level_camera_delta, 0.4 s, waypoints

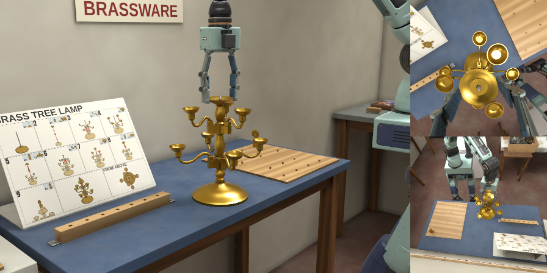R 39 171 1216, 0 100 -1, 85 1 53, 79. Base. Camera 460, 0 23 97, 100 1 0

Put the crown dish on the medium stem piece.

R500500500500501500514 B500500500
